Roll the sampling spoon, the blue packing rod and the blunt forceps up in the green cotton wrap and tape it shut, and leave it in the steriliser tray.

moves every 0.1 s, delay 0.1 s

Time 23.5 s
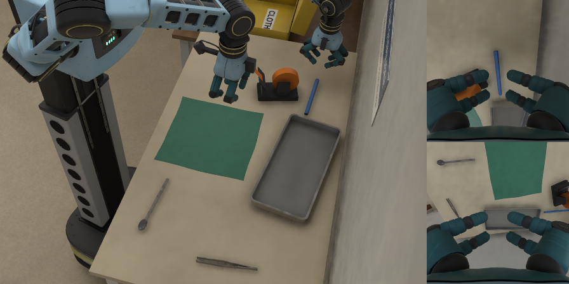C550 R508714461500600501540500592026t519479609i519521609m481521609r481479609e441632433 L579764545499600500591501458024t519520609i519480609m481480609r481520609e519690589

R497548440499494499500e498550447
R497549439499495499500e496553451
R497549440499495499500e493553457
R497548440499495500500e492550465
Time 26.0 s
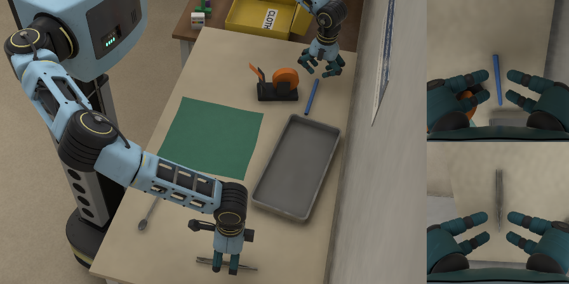C550 R508772390500600500517500599026t519479609i519521609m481521609r481479609e439683404 L579772545500600500591500458024t519520609i519480609m481480609r481520609e519692588

hold
R497512501 L498512499
R496525501 L498525498
R496536502 L498536498
R496538501 L499537498500501499500
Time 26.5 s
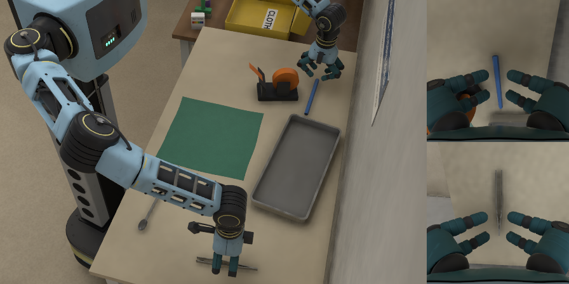C550 R507776390500600500517500599026t519479609i519521609m481521609r481479609e440685404 L579776545500600500591500458024t519520609i519480609m481480609r481520609e520693587

R497532502500499500500 L499532499
R497525501 L498525500
R497519501 L498520501
R498516501 L498516500
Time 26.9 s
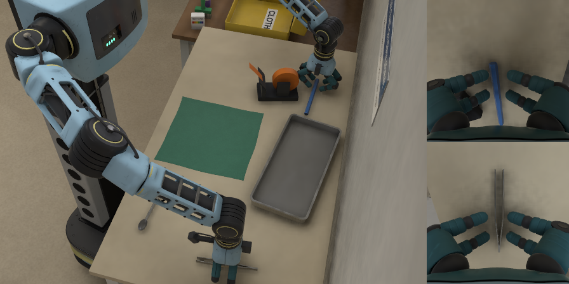C550 R507786390500600500516500599026t519479609i519521609m481521609r481479609e442692406 L579786545500600500591500458024t519520609i519480609m481480609r481520609e520698583

R498512501 L498511500
hold
L499506500
Lt500501501i500499501m500499501
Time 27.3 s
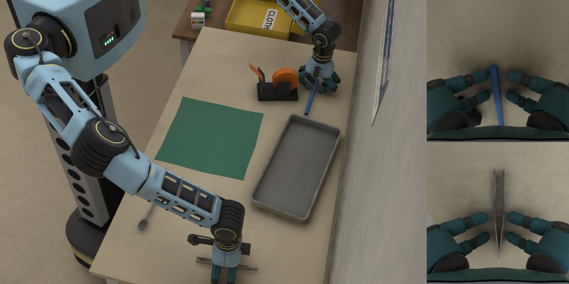C550 R507788390500600500516500599026t519479609i519521608m481521609r481479609e443695408 L578789545501600500591499458023t519520608i519481608m481481608r481520608e520700581

hold
Rt500500501 Li500499502m500499502r500500501
Rm500501501 L499505500
R499503500 L499500500
R499500500t500504501i500496501m500496501r500504501 L499496500t500496501i500504502m500504502r500496501
R499499500 Li500504501m500504501
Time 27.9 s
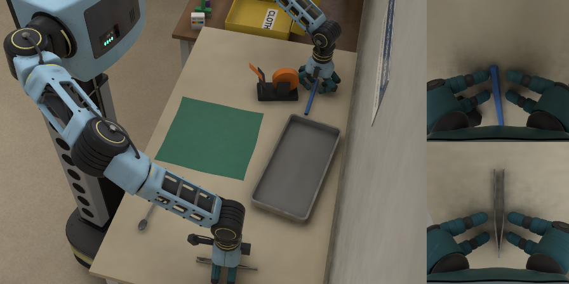C550 R507789390500600500516500599026t519479609i519521608m481521608r481479609e443695408 L578789545501600500591499458023t519520608i519481608m481481608r481520608e520700581

Rt500505500i500496500m500496500r500505500 L499496500t500495500i500505500m500505500r500495500
Rt500505500i500495500m500495500r500505500 Lt500495500i500505500m500505500r500495500
Rt500505500i500495500m500495500r500505500 Lt500495500i500505500m500505500r500495500
Rt500505500i500495500r500505500 Lt500495500i500505500m500505500r500495500
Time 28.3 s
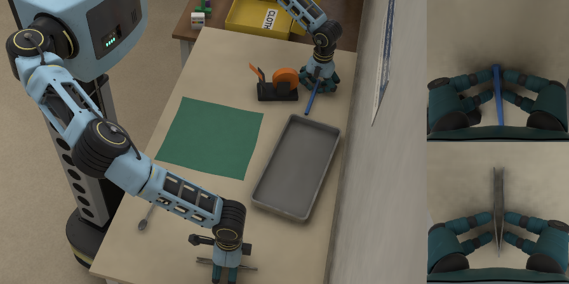C550 R507788390500600500516500599014t519486609i519515609m481515609r481485609e443694408 L579788545500600500591500458011t519513609i519486609m481486609r481514609e520699582

Rt500499500i500501500m500495500r500505500 Lt500495500i500505500m500505500r500495500
Rt500499500i500501500m500500501r500502500 Lt500499500i500501500m500505500r500495500
R498500501t500502498i500497498m500498498r500502498 Lt500499499i500502499m500501499r500499499
Rt500505497i500493496m500496496r500504496 Lt500498497i500505496m500504496r500497496
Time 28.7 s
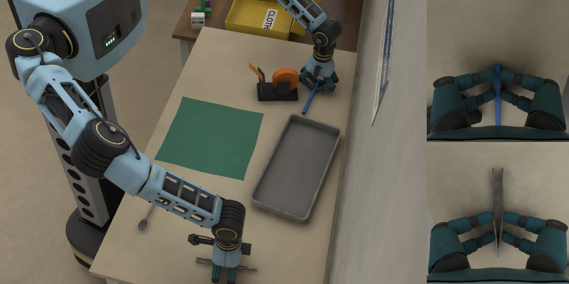C550 R507788390500600500516500599013t519486609i519515609m481513609r481488609e443694407 L579787545500600500591500458005t519510610i519489610m481490610r481510610e520699582

Rt500506497i500492495m500493495r500506495
Ri500493496 Li500504497m500503497
Rt500504498r500505497 Lt500498499r500497498
hold
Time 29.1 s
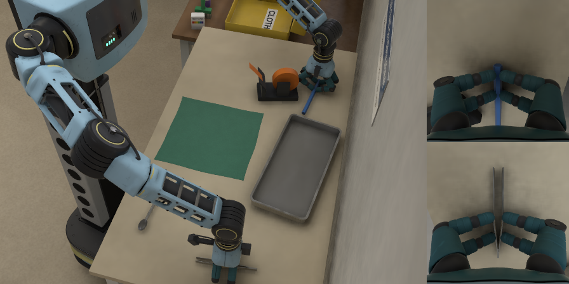C550 R507789390500600500516500599010t519488608i519513608m481512608r481489608e442694407 L579788545500600500591500458003t519510608i519490609m481491608r481510608e520699582

Rm500495497
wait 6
R498495501 L499495500
R498491501 L499491500
R498488500 L499488500
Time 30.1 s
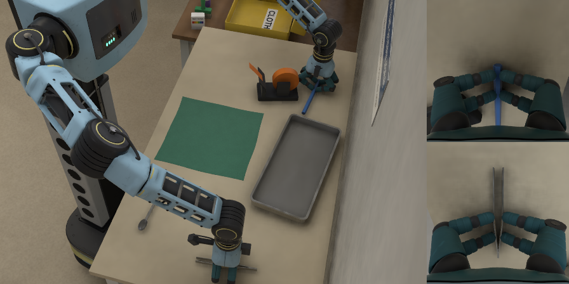C550 R507788391500600500516500599010t519488608i519513608m481512608r481489608e442694407 L579788545500600500591500458003t519510608i519490609m481491608r481510608e520699582

R498485500 L498486500
R498477500 L498478500
R498468500 L499469500
R498461500 L499462500
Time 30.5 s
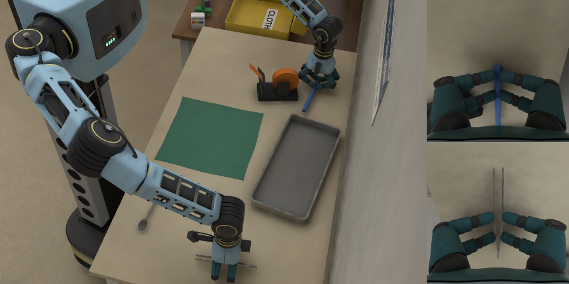C550 R507783390500600500516500599010t519488608i519513609m481512608r481489608e440689405 L579782545501600500591499458003t519510608i519490609m481491608r481510608e520696585

R498459501 L499461500
R499469501 L498471501
R499482501
R499493500 L499493500
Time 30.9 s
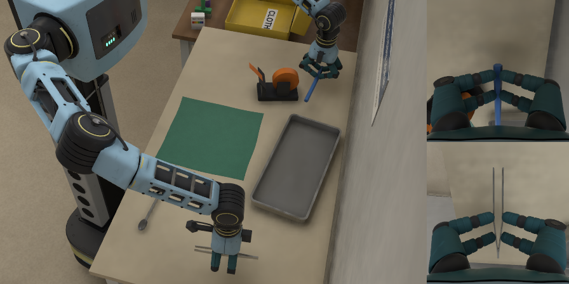C550 R506772391500600499516500599010t519488608i519513609m481512608r481489608e438683403 L579772545501600500591499458003t519510608i519490609m481491608r481510608e519692588

hold
hold
hold
R494501521500492500500e500494499 L496481500
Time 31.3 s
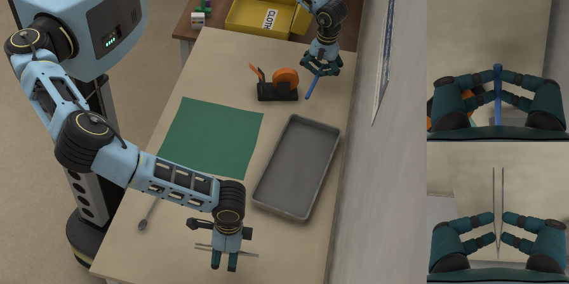C550 R507771390500600500516500599010t519488608i519513609m481512608r481489608e438683402 L579771545500600500591500458003t519510608i519490609m481491608r481510608e519692588

R490502542500484500500 L495463500
R487503560500477500500e494493496 L492449500
R486503566500475500500 L487445500500499501500
R486503568501474500500 L477450501500497501500
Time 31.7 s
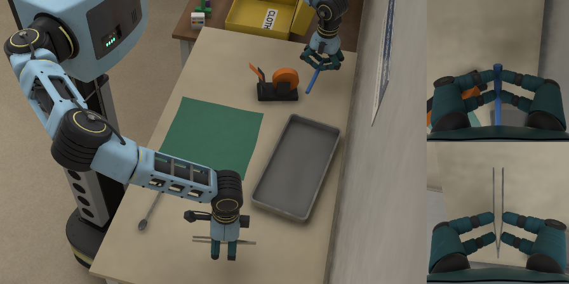C550 R504772402500600499500501600010t519488608i519513609m481512608r481489608e436680401 L578761544501600500591499458003t519510608i519490609m481491608r481510608e518687592

R486504567501473500500 L467456501500494501500
R486504568501473500500 L454466503500491501500
R486504568501473500500 L443473505500489501500
R486503568501473500500 L434480506500489501500
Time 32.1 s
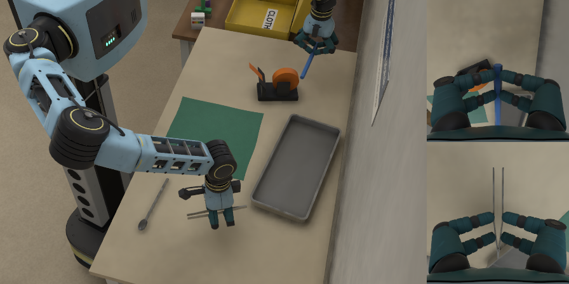C550 R500773423500600499471501596010t519488608i519513609m481512608r481489608e438679402 L568747545501600500593499464003t519510608i519490609m481491608r481510608e513683602

R486504568501473500500 L430486507500491501500
R486504568501473500500 L427492507
R486504567501473500500 L427496507
R485504567501473500500t500504497i500493495m500495498r500505498 L426499507
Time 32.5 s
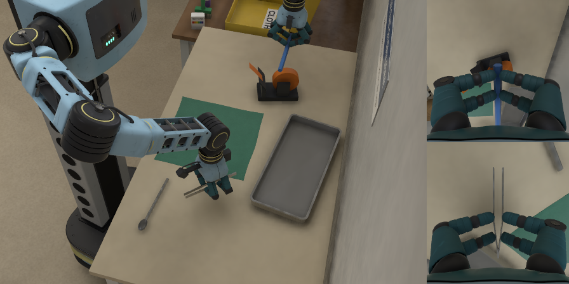C550 R496774442500600499448501585010t519488608i519513609m481512608r481489608e442679406 L549743546502600500596498472003t519510608i519490609m481491608r481510608e506682610

R485504567501473500500e528502526 L426501508
R486504568500473500500 L427503508i500504497m500502499r500498500
R486504567500474500500 L429506507
R486504567500474500500 L441508505
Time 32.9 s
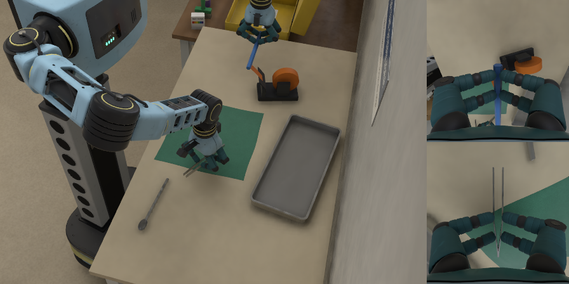C550 R492776463500600500425500566009t519488608i519513608m481512609r481489609e451679413 L527743548502600500596498473003t519510608i519490609m481491608r481510608e497682619

R486503564501475500500 L462507502500500502500
R489502547501481500500 L480504500
hold
hold
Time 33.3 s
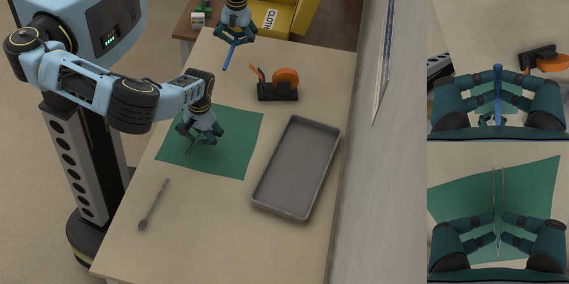C550 R488777484500600499409500542009t519488608i519513608m481512609r481489609e460682426 L513746550501600500596500473003t519510608i519490608m481490608r481510609e492682622

R498500502
hold
hold
R497504510500496500500
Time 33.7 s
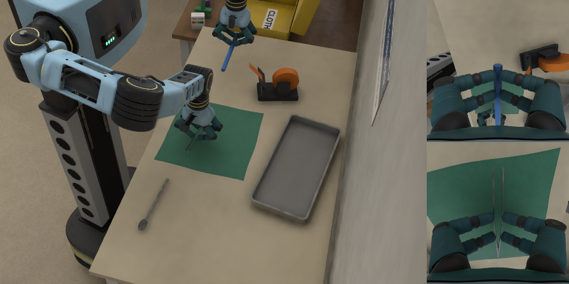C550 R487777486500600500409500541009t519488608i519513608m481512609r481489609e460682426 L512746549500600500596500473003t519510608i519490608m481490608r481510609e492682622

R496508520500492500500
R494512527500489500500 Li500503498r500497498
R494514528500488499500
R495517521
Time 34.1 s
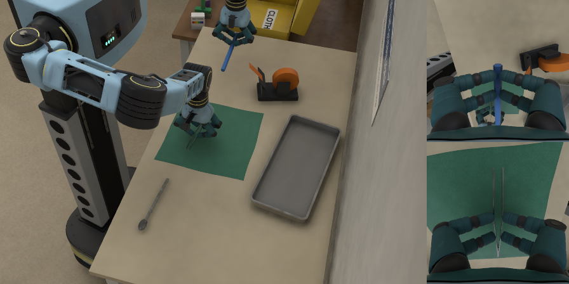C550 R486780491500600500406500533009t519488608i519513608m481512609r481489609e463685432 L512746549500600500596500473003t519510608i519490608m481490608r481510609e492682623

R496519513501495499500
R498519506 Li500504497m500504498r500497497
R498517502 Lt500497499i500505497r500496497
R499511500 Lt500497498m500505497r500495496
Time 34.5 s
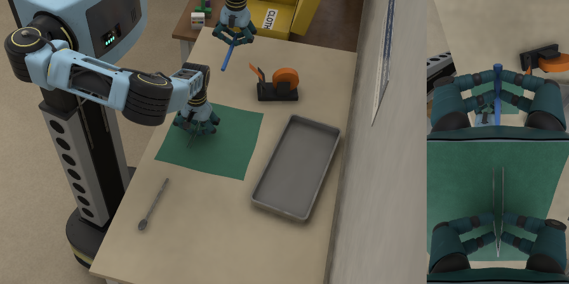C550 R486786496500600500404500528009t519488608i519513608m481512609r481489609e464690435 L512746549500600500596500473003t519509608i519490608m481491609r481510609e492682622

R498506500500500500500t500503498i500495497m500496497r500504497 Li500505496m500505496
Rt500501499i500498499m500499499r500501499 Lt500497498
Rt500499500i500501500m500501500r500499500
Rt500497500i500503500m500503500r500497500
